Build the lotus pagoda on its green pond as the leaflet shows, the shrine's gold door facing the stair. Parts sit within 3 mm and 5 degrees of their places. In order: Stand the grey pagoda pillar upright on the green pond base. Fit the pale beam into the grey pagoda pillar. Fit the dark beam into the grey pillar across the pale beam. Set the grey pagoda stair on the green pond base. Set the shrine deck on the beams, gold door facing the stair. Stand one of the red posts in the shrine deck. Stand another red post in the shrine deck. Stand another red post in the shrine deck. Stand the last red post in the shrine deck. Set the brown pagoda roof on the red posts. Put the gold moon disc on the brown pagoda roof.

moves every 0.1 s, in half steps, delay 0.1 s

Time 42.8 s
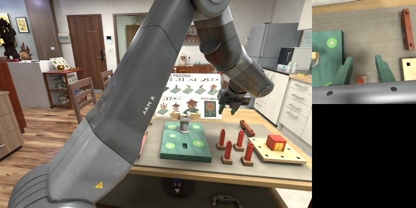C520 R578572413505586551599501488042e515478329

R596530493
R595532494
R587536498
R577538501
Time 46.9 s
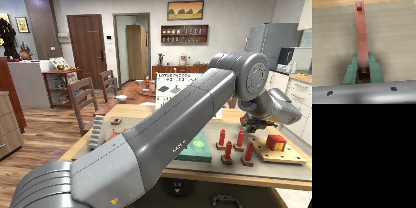C520 R615598424507585553599500488017e544515340

R426432490
R413436490
R407444489
R405450489
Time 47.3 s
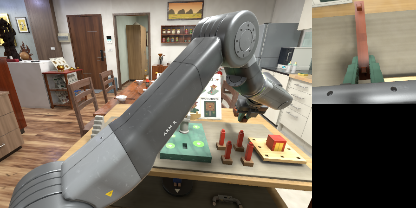C520 R603585422507585553599499488017e532496337

R402454488
R402458488500502500500
R400460487
R400462487
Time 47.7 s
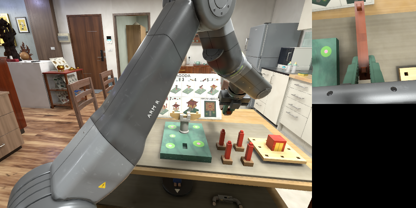C520 R579573420508585553599499487017e516480332

R399466488
R396470488
R396474488
R400482487
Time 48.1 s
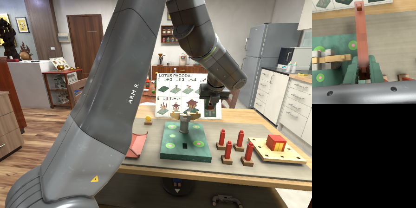C520 R557566417508585553599499487017e501469327

R409492488
R426506490
R444518493
R468526498
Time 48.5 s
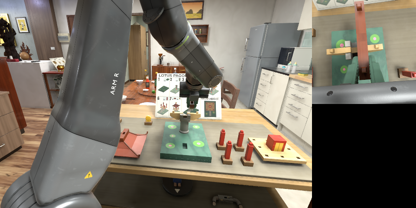C520 R537565414508585553599499487017e489463322

R486526498
R496522498
R499516498
hold
